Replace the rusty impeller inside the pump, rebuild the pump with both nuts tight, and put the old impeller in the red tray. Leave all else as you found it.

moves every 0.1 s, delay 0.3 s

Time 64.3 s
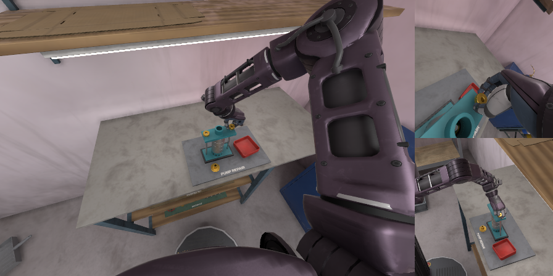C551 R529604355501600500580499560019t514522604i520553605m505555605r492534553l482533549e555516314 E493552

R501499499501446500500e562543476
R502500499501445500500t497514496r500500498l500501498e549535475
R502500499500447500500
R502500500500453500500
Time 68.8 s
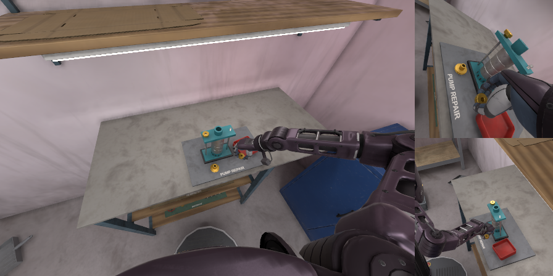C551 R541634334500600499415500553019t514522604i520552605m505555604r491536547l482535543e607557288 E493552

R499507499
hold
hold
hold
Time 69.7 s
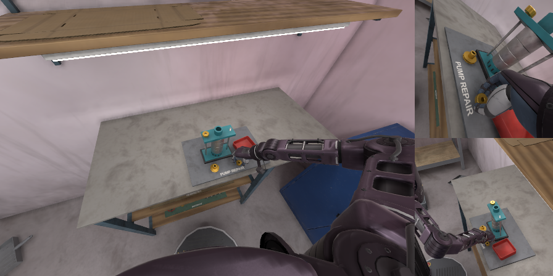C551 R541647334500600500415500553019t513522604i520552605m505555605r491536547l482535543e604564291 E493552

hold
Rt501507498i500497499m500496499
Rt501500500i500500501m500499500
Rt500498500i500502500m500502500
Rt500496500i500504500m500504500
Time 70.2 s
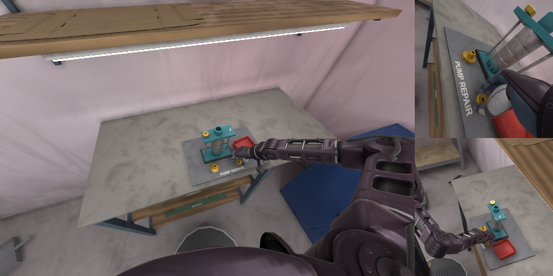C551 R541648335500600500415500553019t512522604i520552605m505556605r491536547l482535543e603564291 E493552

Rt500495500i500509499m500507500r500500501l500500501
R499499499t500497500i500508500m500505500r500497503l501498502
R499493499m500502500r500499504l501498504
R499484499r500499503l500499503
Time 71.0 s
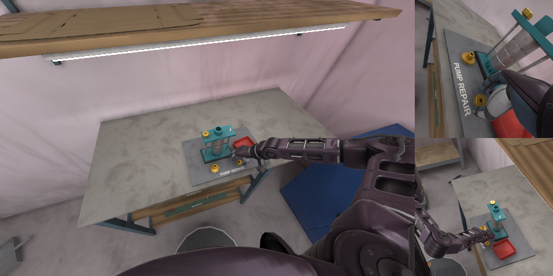C551 R541645334500600500415500553033t512516604i520562605m505562605r491534551l482533546e604562290 E493552

R498442499l501500501
R497444500500502500500
R491451502500510499500
R483460504499519499500l500500501
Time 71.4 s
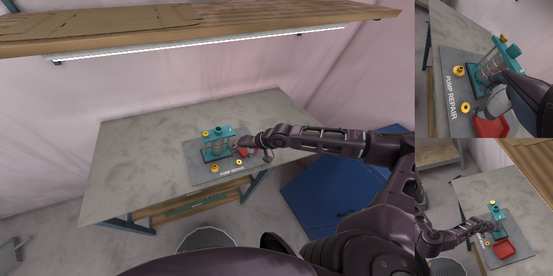C551 R541624335500600500415500553033t512516604i520562605m505562605r491534555l482533549e609554285 E493552

R476474506499527500500
R472486507500531500500
R471493508501533500500
R471494508501534501500e470494536
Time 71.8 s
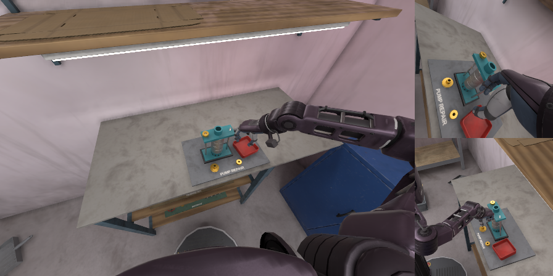C551 R538604335501600500423501564033t512516604i520562605m505562605r491534556l482533550e610548284 E493552

R470494507500535501500e463491539
R470493507500535500500e455483540
R470493507500534500500e447472537
R471494507500534500500e440455530
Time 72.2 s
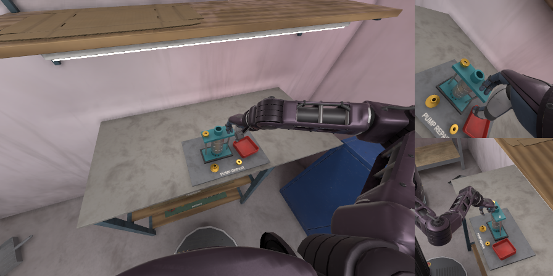C551 R527599338501600500460500592033t512516604i520562605m505562605r491534556l482533550e600545297 E493552

R472494507501534500500e431448522
R473493507501535500500e428450512
R472495506501535500500e428462506
R473501505500532500500e434477502
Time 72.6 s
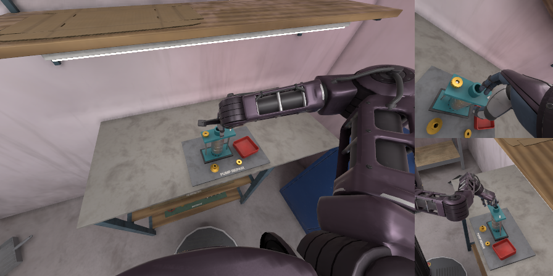C551 R515597341500600499508501600033t512516604i520562605m505562605r491534556l482533550e579534312 E493552

R480515504500523500500e446490501
R489528502500513500500e464506504
R495526500e482513505
R499518499e493511504
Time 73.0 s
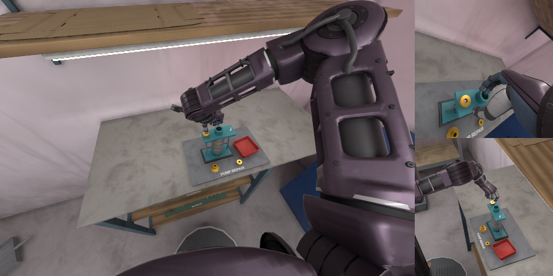C551 R505596345500600500554500584033t512516604i520562605m505562605r491534556l482533550e550518315 E493552

R500508499
hold
hold
hold
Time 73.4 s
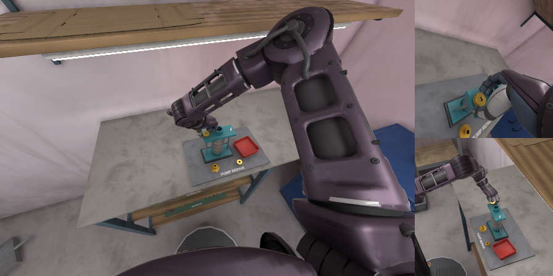C551 R502605345500600500563500577033t512516604i520562605m505562605r491534556l482533550e540521316 E493552

R499500499
hold
hold
hold
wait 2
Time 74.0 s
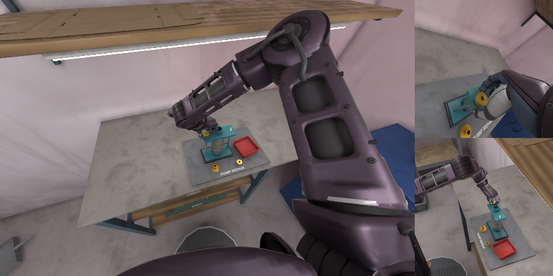C551 R502606346500600500563500578033t512516604i520562605m505562605r491534556l482533550e540522317 E493552

R500499498
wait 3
R499500499t501505500i500495500m500496500
hold
R500500499i500495500m500496500
R500499499500499500500t500503500i500495500m500496500
R500499499t500503500i500495500m500496500
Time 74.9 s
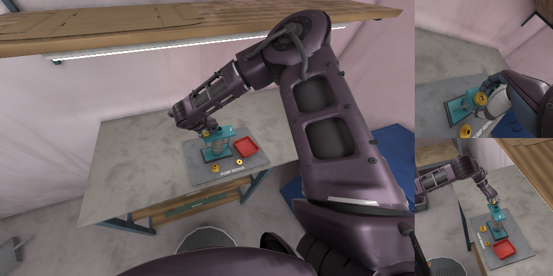C551 R502606345500600500563500578031t512517604i520561605m505561605r491534556l482533550e540521317 E493552

R500500499t500499500i499500500m500496500
R500500499500499500500t500504499i499498499m500499499l500500499
R500500499500496500500t501511497i499495498m500497498r500500497l500500498
R500499499500478500500t501514496i499493498m500496498l501500498
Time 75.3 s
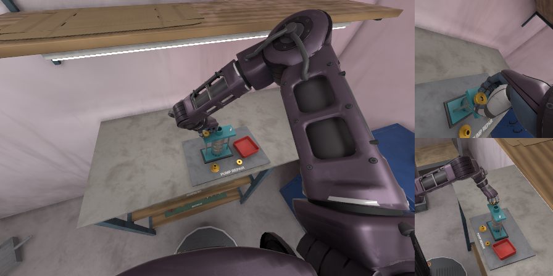C551 R502606345500600500562500578023t513521604i520556606m505557605r491534556l482533550e540521317 E493552

R500499499500459500500t500510498i500495499m500497499l501500498
R501499499500448500500t500510498m500497499r500500498l501501498e546504498
R500500499500446500500t500512497i499494499m500496499r500500498e561522499
R500500499500446500500t499513496i499493498r500500498l500500498e567531495
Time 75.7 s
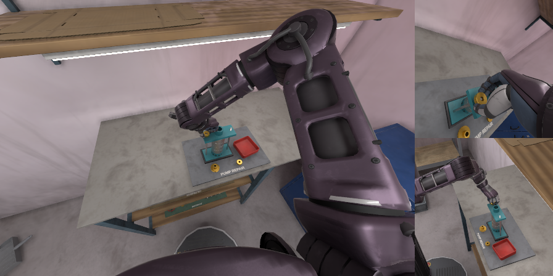C551 R503606346500600500552500586021t513522604i520555605m505555604r492534553l482533549e543521317 E493552

R500499500500446501500t499513496m500495498r500500498l500500498e557527490
R500500499500446500500i499492498r500500498
R500500499500448500500r500500498l500500498
R499500499500457501500r500501498
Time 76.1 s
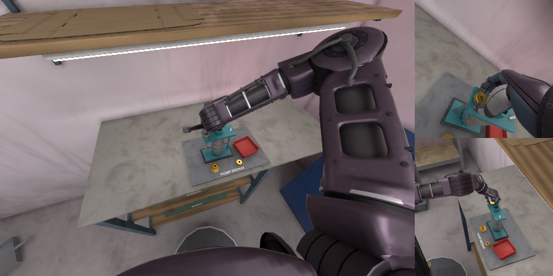C551 R502606345501600499479501598020t514523604i520555605m505556605r492534551l482534546e565527316 E493552

R500500500500469501500e492484498
R500499501501476500500e501501500
R499499501501477500500
R499500500500473500500t499512497r500501499l500501499e523548502
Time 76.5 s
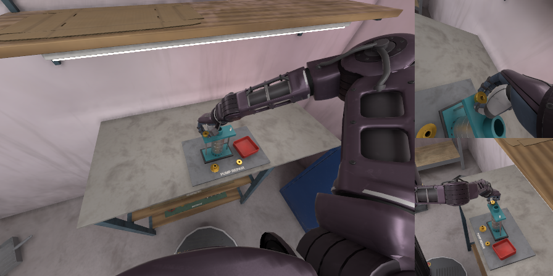C551 R502606345501600499420501560020t513523604i520555605m505556604r492534549l482534544e573526312 E493552

R499500500499464500500e519561503
R500500500499457500500
R500500500500451500500
R499500500500451500500
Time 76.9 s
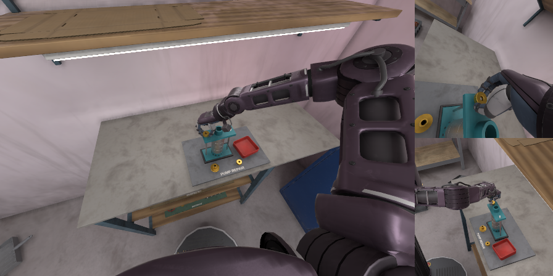C551 R502606346501600501404501528020t514523604i520555605m505555604r492535548l482534543e577534313 E493552

R499499499500467501500
hold
hold
R499500499500500499500t498510497i499493498m500496499l500501500
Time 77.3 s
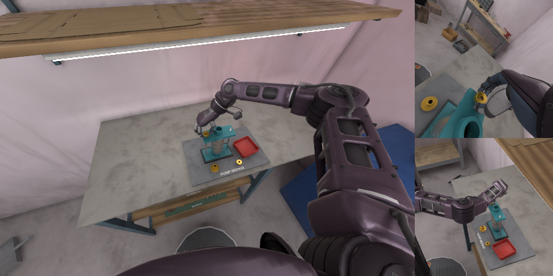C551 R502606346500600500407501464020t514523604i521555606m505556604r492536547l482535543e573550316 E493552

Rt498508498i499495498
hold
Rt499506499i499496499m500497500
Rt500502500i500498500m500499500
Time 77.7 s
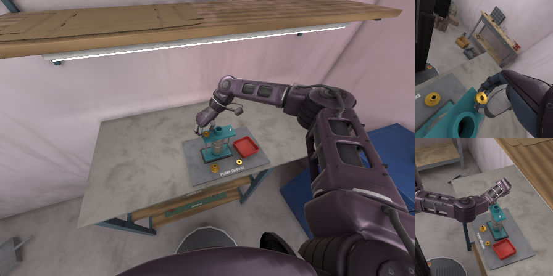C551 R502606346500600500411500454020t513523604i521555606m505556604r492536547l482535543e571551317 E493552

R499499500500504500500t500499500i500501500m500501500
R500500500500522499500t500497500i500503500m500503500e516492494
R500500500501541499500t500497500i500504500m500504500
R500499498501546500500e524478488
R499499498501543501500m500501500e513468491
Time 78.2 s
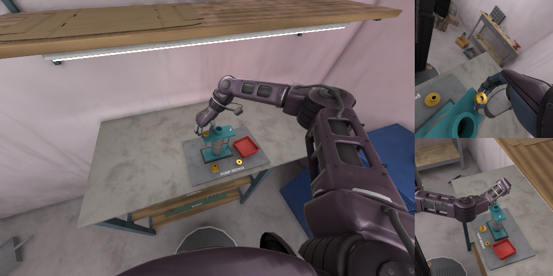C551 R502606346500600500411500455022t513521604i521556605m505556605r492536547l481535543e571551317 E493552

R498499499500540501500
R498499498500536501500e498470496
R498499498499533500500i500502500r500500501l500499502
R499500498499533500500i499501500m500501500r500499504e499499500
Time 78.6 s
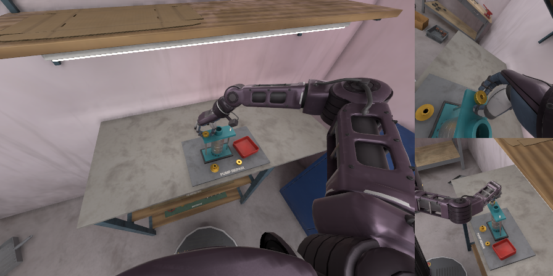C551 R502607346501600501401501513029t513519604i521560606m505560605r492536547l481535543e579542313 E493552

R499500499500540500500t500499500r500499503l501498504
R499499500501548500500r500499505l500499502
R498498501502552501500r500499504l501498503e481511511
R498499501501554500500r500499504e469501514
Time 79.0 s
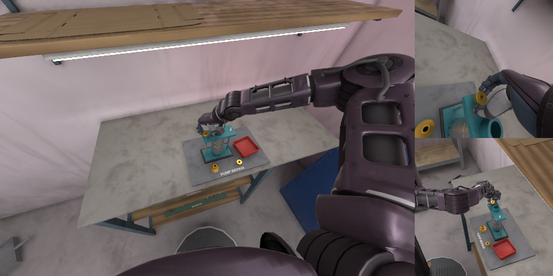C551 R503606345501600499418501558030t513519604i521561606m505560605r492535549l481535544e578534312 E493552

R497500500500555500500r500500502l501499502e453485515
R498500499500555500500e440469511
R499499499501555499500l500500501e433462504
R500499499500553499500e434465497
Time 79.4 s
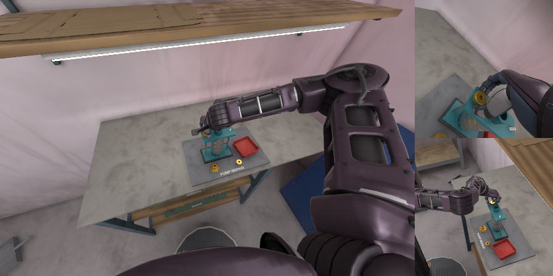C551 R502606346500600500476500597031t513518604i520561606m505561605r492534554l482532548e571538316 E493552

R500498499500538499500e453477495
R499498499500517499500l500501501
R500499499
hold
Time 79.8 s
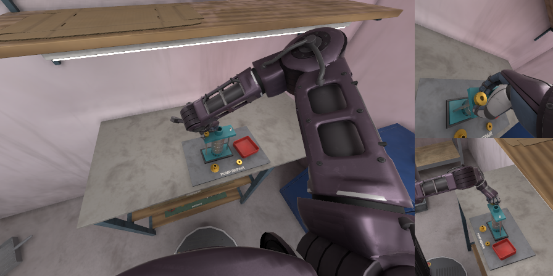C551 R503607345500600500551500586031t513518604i520561606m505561605r492534555l482532549e547525318 E493552

R500500499500500500500
hold
Rt500505500i500494500m500495500
R499499499
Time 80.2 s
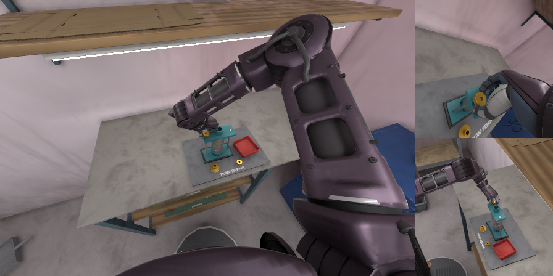C551 R503606346500600500563500578031t513518604i520561606m505561605r492534555l482533550e541523317 E493552

Ri500494500m500495500
Rt500499500i500494500m500495500
R499499499500499500500i500499500m500495500
R499499499t500503499i500497499m500499500
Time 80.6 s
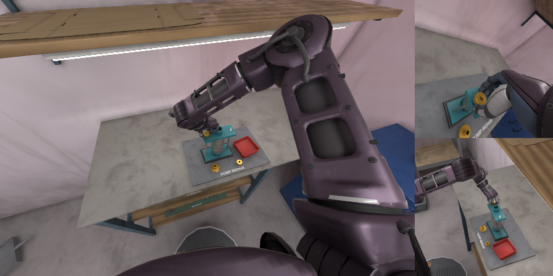C551 R503606346500600500563500578024t513520605i520557606m505557605r492534555l482533550e541523317 E493552

R499500499500491500500t500510498i499496498m500499499l500500499
R499500499500472500500t501515497i499493498m500496498r500500497l500500498
R499499499500455500500t501515497i499493498m500495498l501500498
R500499498500446500500l501500498e551507497
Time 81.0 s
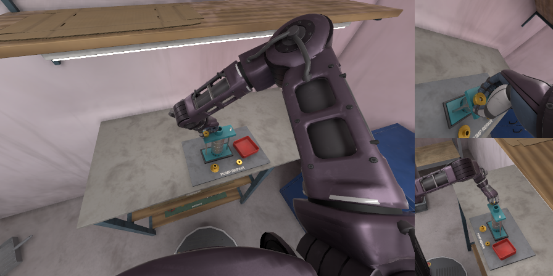C551 R503606346500600500562500578023t513519605i520555606m505554606r492534555l482533550e541523317 E493552

R500499498500445501500t501514496i499492498m500494497r500500498l501500498e562522496
R500499499500446501500t500515496i498491498m500493497r500500498l500500498e562531493
R500500499500447500500t500514496r500500498l500500498e552523489
R500500499500447500500r500500498l500500498e533510489
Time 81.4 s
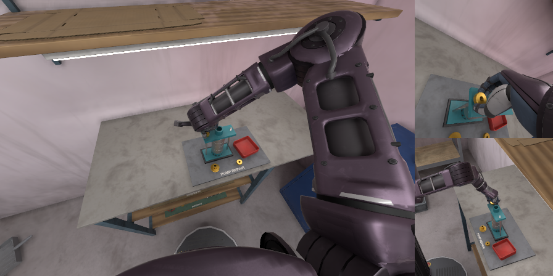C551 R503606346501600500512500599020t513522604i520554605m505554605r492534552l483533548e555523317 E493552

R499500498500451500500
R500500498500461501500t499514496i499490497r500500498l500501498
R500500499500470500500e497489498
R500499500500475500500e507511500
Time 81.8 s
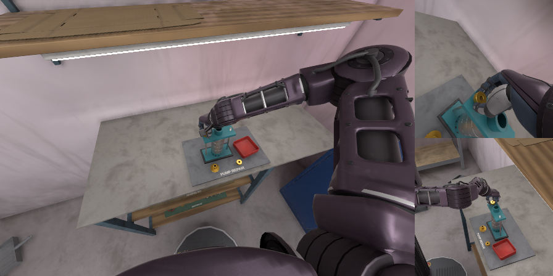C551 R502606345501600500439501579020t514523604i520555606m505554605r492534550l482533545e574531313 E493552

R499500500499474500500t499513496r499501499l500501499e515533502
R500500500499467500500e515549503
R500500499499461500500
R500500499499455500500
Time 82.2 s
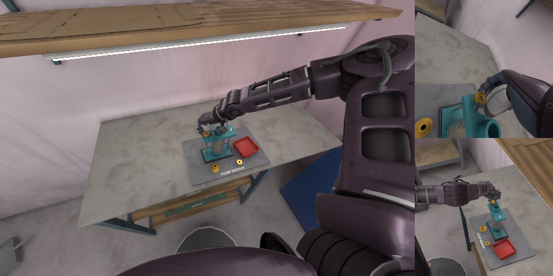C551 R503606346501600501409500542020t514523604i521555606m505555605r492534548l482534544e576529312 E493552

R500500499500450500500r500501499
R500499499500458501500
R499499499499477500500
hold
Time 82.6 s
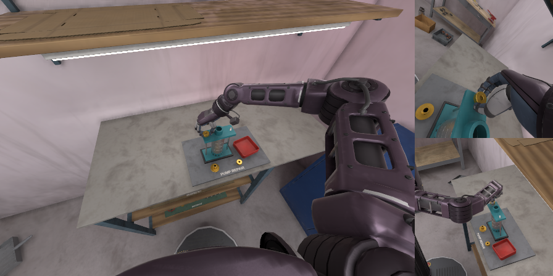C551 R502606346501600500400501490020t514523604i521555606m505555605r491535547l482535543e578546314 E493552

hold
hold
R500500499t499507499i499495499m500496499
R500500499500504500500t501500500i500500501m500499500
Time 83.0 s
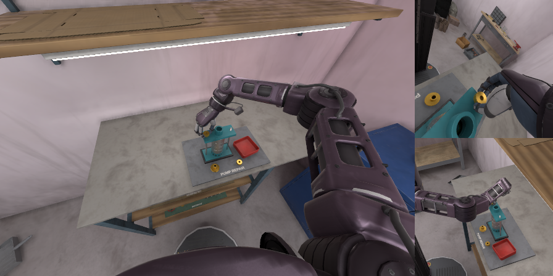C551 R502606346500600500412500453020t514523604i521555606m505555605r491535547l482535543e571551317 E493552

R500500499500523499500t500498500i500502500m500502500
R500500499500541499500t500496500i500504500m500504500e525483488
R500499499501546500500t500496500i500504499m500504500
R499499499501544500500t500498500e513468491
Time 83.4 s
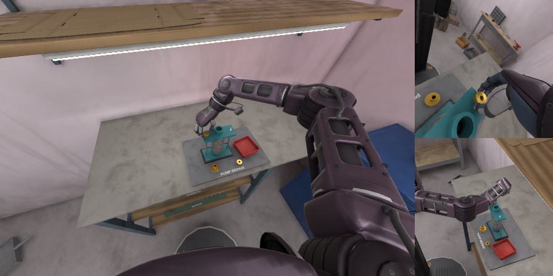C551 R502606346500600500411500455021t514522604i521556606m506556605r491535547l482535543e572551317 E493552

R498499498500540500500e502462494
R498499498500536501500e497468496
R498499498500533501500i499502500r500498502l500498502e497484498
R499500498500533500500t499499500i499501500r500499505l500498505
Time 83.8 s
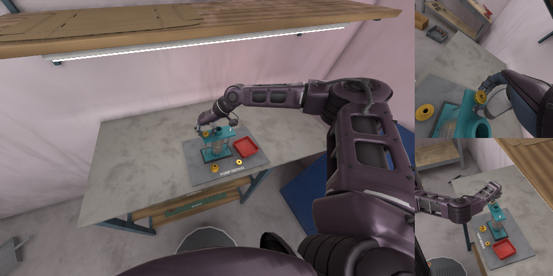C551 R502607346501600501401501513030t513518604i521560606m506560606r491535547l482535543e579542313 E493552

R499500499500539500500r500499504l500499503
R499499500500547500500l500500502
R498498501501553501500r500500502l501500501e481511511
R498499500501555500500i500499500e469501514
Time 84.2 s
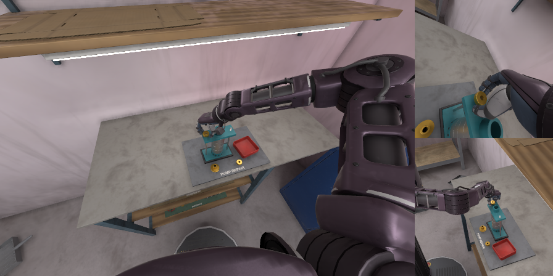C551 R503606345501600500419501558031t513518604i520562606m506561606r492534549l482533545e578534312 E493552

R497500499501555500500l500500501e454483514
R498500499500555499500r500500502l500500501e440469511
R499499500500555499500l500500501e433462504
R499499499500553499500r500500502l500500501e434465497
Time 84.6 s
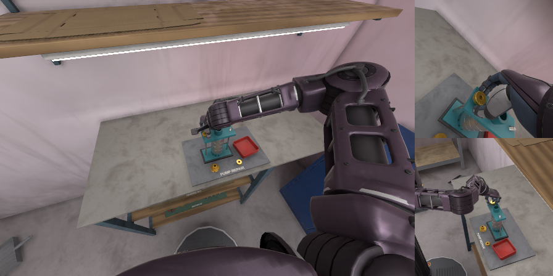C551 R502606346500600499477501597031t513518604i520562606m506561606r492534552l482533547e571538316 E493552

R500498499501537499500r500500502l500500501e454478495
R500498499501517499500l501500501
Rl501500501
hold
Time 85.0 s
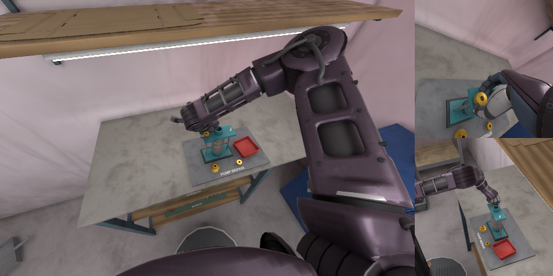C551 R502607346500600499551501586031t513518604i520561606m506561606r492534554l482533548e546525318 E493552

hold
hold
hold
R498500499
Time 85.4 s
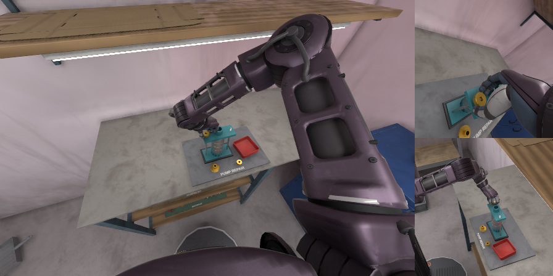C551 R503606346500600500563500577031t513517604i520561606m506561606r492534556l482533550e541523317 E493552

hold
hold
R499499499t500503500i500495500m500496500
Rt500505500i500493500m500494500
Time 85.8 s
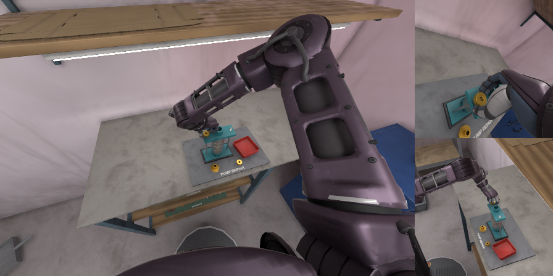C551 R502606346500600500563500577031t513517604i520561606m506561606r492534556l482533550e541523317 E493552

R499499499500499500500i500493499
Rt500499500i500493499m500494499
R499499499500499500500t500503499i499497499m500497499
R499499499500496500500t501514496i498494498m499494497r500500498l500500499
R499499498500478500500t502523493i498491497m499491496l500500498e513493497
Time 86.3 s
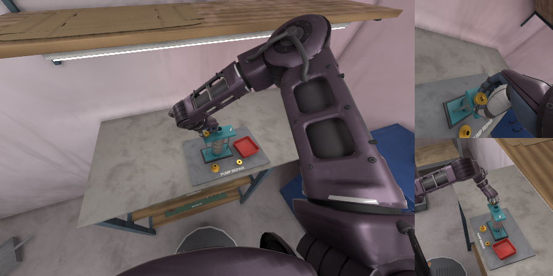C551 R502606346500600500563500578023t513520605i520555606m506556606r492534556l482533550e541523317 E493552

R499499498500458500500t503525492i498489496m499490495r500500497
R499499498500448500500m500490496l501500498e546504498
R499499498499447500500t502523492i499488496r500500498l501501498e562522499
R500499499499446501500t501522492r500500498e566533495
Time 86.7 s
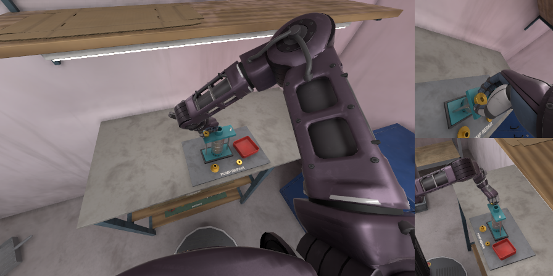C551 R502606346500600500552500585020t513521604i520553605m505554605r492534554l482533549e543522317 E493552

R500500499500447501500t500522492m500489495r500500498l500500498e554524490
R499500499501447500500e539511488
R499500498500449500500i497488496r500500498l500500498
R499500499499458500500
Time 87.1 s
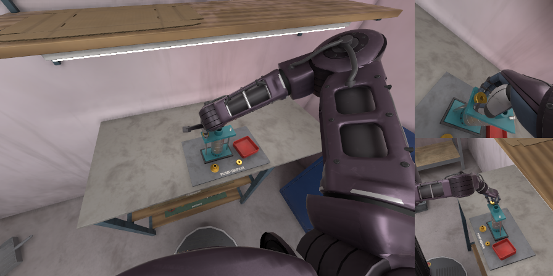C551 R502606345500600499479501598019t514523604i521554605m505554605r492534552l483534546e565528316 E493552

R500500500500468500500r500500498e494484498
R500499500501474500500e502502500
R499499500500475500500e513525501
R499500500500471500500e518545502
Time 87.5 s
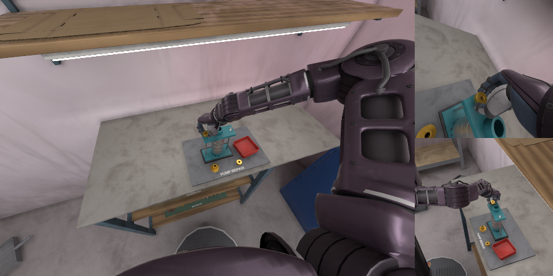C551 R502606345501600499421501561019t513523604i520554605m505555605r492534550l482534544e574528312 E493552

R499500500500463500500m500489496r500501499l500501499e513553503
R500500500499457500500
R499500500499452500500
R499500500500452500500
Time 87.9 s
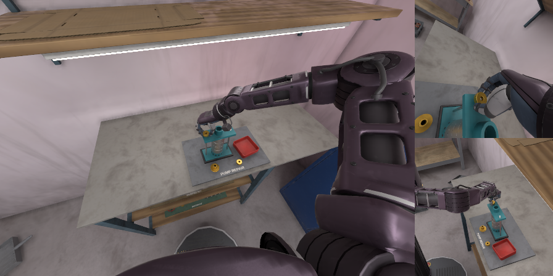C551 R502606346500600500404500526019t513523604i520554605m505554605r492534549l482534544e578536313 E493552

R499499499500469500500
Rt499521493i498487496r499501499l500501500
hold
hold
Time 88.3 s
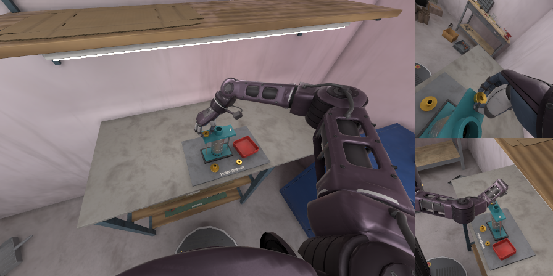C551 R502606346500600501407500463019t514523604i520554605m505554605r492534548l482535543e573550316 E493552

Rt499515495i498491497m500492497
R499500500500503499500t500505499i499498499m500498499
R499500500500522499500t501499500i500502500m500501500e515491495
R500500500500541500500t500497500i500503500m500503500
